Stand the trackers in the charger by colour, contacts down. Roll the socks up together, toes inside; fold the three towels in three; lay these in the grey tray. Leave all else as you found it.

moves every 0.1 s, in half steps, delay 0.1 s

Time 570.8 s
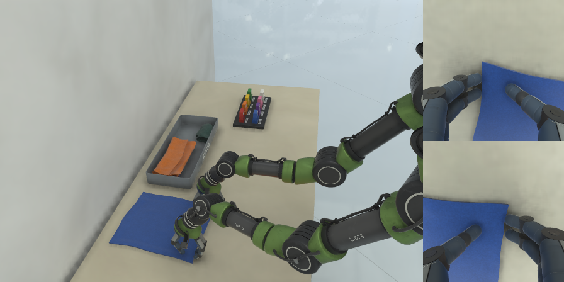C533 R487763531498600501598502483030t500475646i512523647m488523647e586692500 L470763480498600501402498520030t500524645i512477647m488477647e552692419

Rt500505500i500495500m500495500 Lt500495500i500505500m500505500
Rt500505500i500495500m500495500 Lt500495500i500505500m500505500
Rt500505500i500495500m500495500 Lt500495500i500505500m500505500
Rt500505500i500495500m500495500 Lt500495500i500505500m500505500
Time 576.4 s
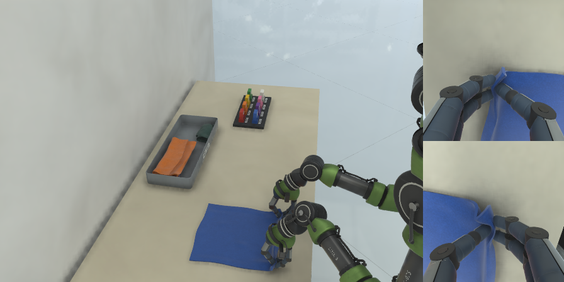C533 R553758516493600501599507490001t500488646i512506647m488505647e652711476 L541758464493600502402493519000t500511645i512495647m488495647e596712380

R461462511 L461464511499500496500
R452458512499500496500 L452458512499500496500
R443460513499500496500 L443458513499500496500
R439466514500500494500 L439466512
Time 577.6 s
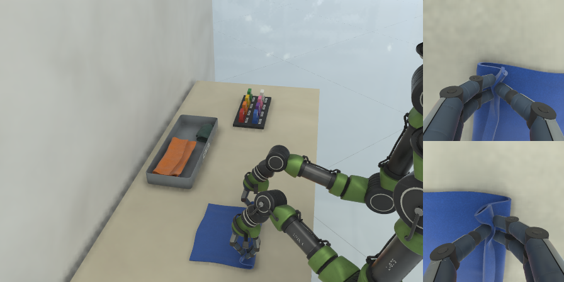C533 R529754522500600500599500490001t500488646i512507647m488505647e626711488 L516755470500600500402500519000t500511645i512495647m488495647e584710397

R491520501 L494520500
R496512501 L496514499
R498506499
hold
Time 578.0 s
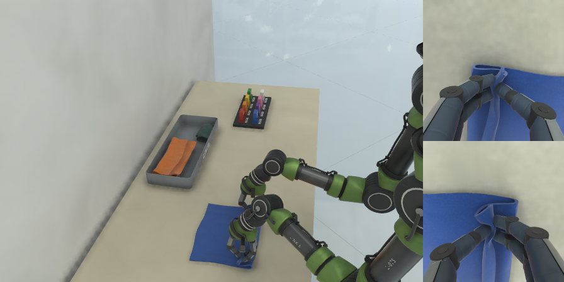C533 R527759523500600500599500490001t500488646i512507647m488505647e624710488 L514759470500600500402500519000t500511645i512495647m488495647e583710397

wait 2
Rt500514494m500489495 Lt500487494i500510495m500510495
Rt500507496i500496497m500497497 Lt500493496i500503497m500503497
Rt500495499i500509499m500510499 Lt500506499i500490499m500490499
Rt500486500i500517500m500519500 Lt500515501i500482500m500482500
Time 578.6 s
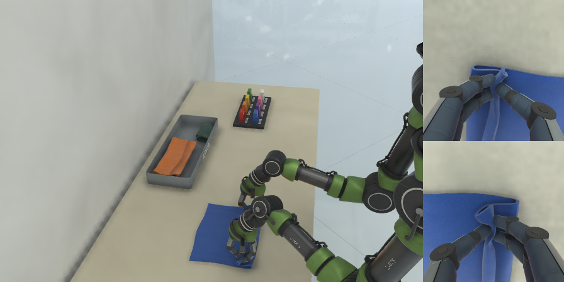C533 R527759523500600500599500490001t500488645i512507647m488505647e624710488 L514759470500600500402500519000t500511645i512494647m488494647e583710397

Rt500485501i500518500m500520500 Lt500517501i500481500m500481500
Rm500513500 Lt500511501
Rt500496500i500505500 Li500494500m500494500
hold
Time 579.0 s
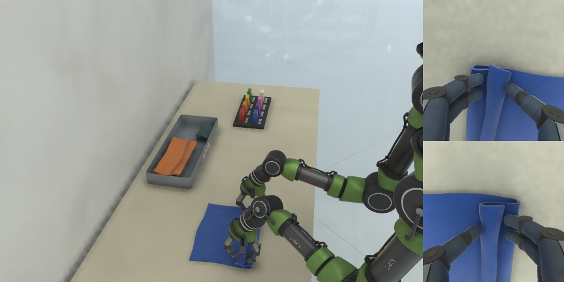C533 R527759523500600500599500490033t500474646i512524647m488524646e624710488 L514759470500600500402500519033t500526646i512476647m488476646e583710397

hold
R498498499 L497498501
R491498501499500502500 L491498501499500502500
R479498506501500504500 L477498505501500504500
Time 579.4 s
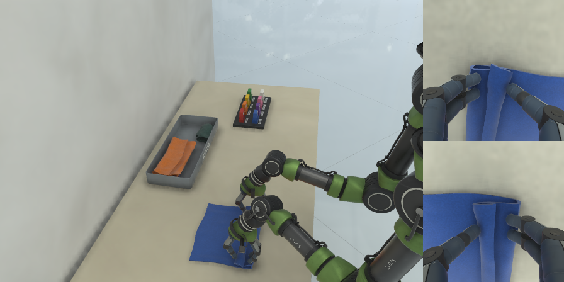C533 R527759523500600500599500490035t500473645i512525647m488526646e624710488 L514759470500600500402500519035t500527646i512474647m488474646e583710397

R465498510500500506500 L466498508
R452496512 L452496512503500505500
R443494515 L443494515
R438494516501502503500 L438494516
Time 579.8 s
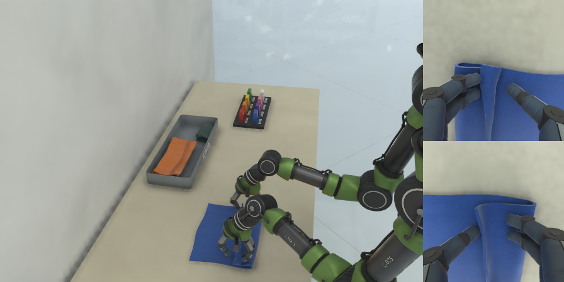C533 R520759524497600500599503490035t500473645i512525647m488526646e621709490 L508759472498600501402497519035t500527646i512474647m488474646e581709400

R436492517 L436494517499500502500
R434492516500504500500 L436492515500500500500
R434490516501504498500 L434490516501500498500
R436490517500504494500 L434490516499502496500
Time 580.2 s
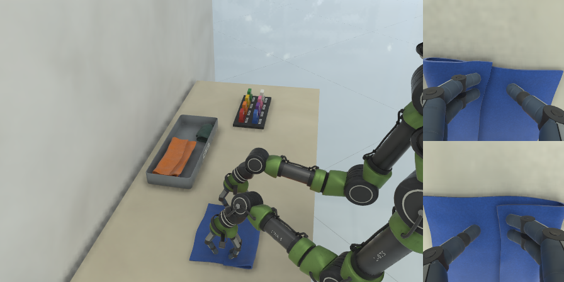C533 R510758527497600500599503488035t500473645i512525647m488526646e611706493 L497758475497600501402497519035t500527646i512474647m488474646e574706405

R436490517501502492500 L434490516498504493500
R438492518499502491500 L436494515499504491500
R441496515498502493500 L441496515499504491500
R450500513500504494500 L450502511
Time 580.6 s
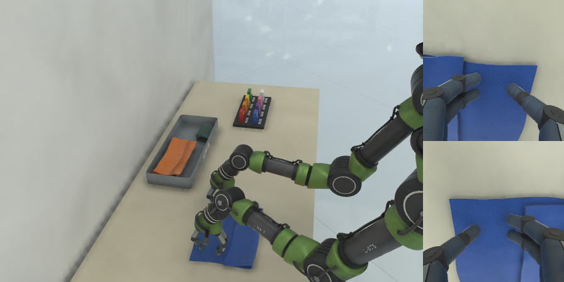C533 R499757531502600500599498487035t500473645i512525647m488526646e598700497 L486757478502600500402502521035t500527646i512474647m488474646e565701412

R456504511499502496500 L456504511499502496500
R466504508499502496500 L466506508499502496500
R473504506 L473504506
R482504505501502498500 L482504505
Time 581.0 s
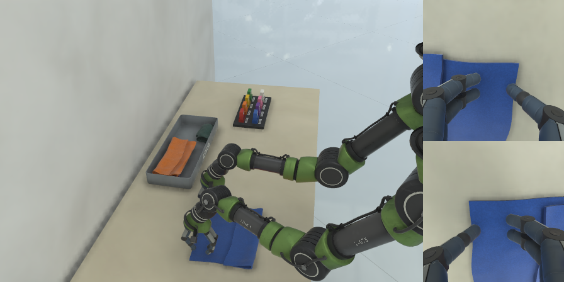C533 R492758532505600499599495485035t500473645i512525647m488526646e588694500 L479758480505600499403505522035t500527646i512474647m488474646e557696417

R489502503 L489502503
hold
L498498499500500500500
hold
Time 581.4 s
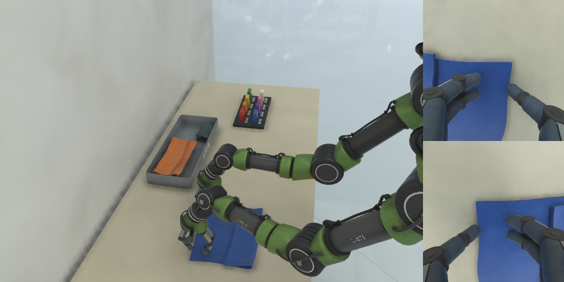C533 R489759533506600499599494485035t500473645i512525647m488526646e585691501 L477759480506600499403506522035t500527646i512474647m488474646e555694418

hold
hold
R500504500 L503504499
R500510500 L501510498
R500518500 L500518500
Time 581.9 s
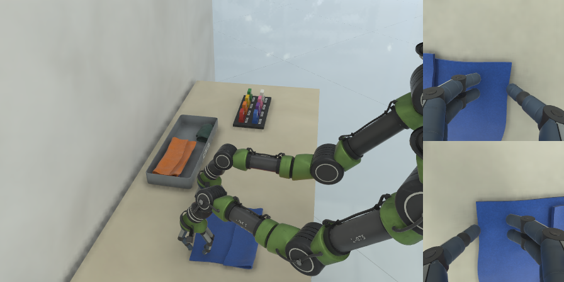C533 R489759533506600499599494485035t500473645i512525647m488526646e585691501 L477759480506600499403506522035t500527646i512474647m488474646e554694419

R498522499 L498522499
R498520499 L498522499
R501514498 L498514499
R501508498 L501508498
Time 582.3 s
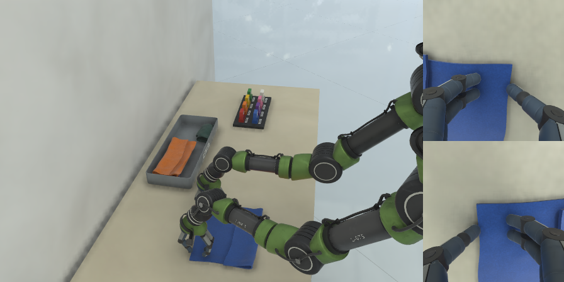C533 R489762533506600499599494485035t500473645i512525647m488526646e583690502 L476762481506600499403506522035t500527646i512474647m488474646e554693419

hold
Li500501500
Rm500500501
Lm500501500
